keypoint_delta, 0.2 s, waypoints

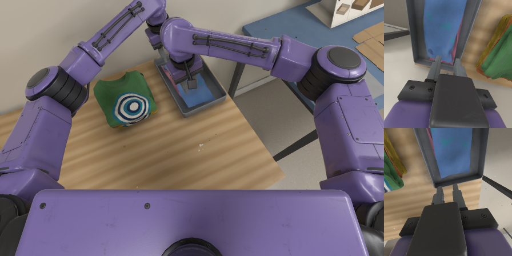R -9 515 387, 12 99 6, 88 -13 45, 25. L -85 516 528, 12 99 6, -88 14 -45, 34. Base. Head 0 66. Camera 656, 0 91 41, 100 0 0

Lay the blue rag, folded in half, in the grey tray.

R536458487417499457541503521 L503445468425499461533505517 B501500500 E500499
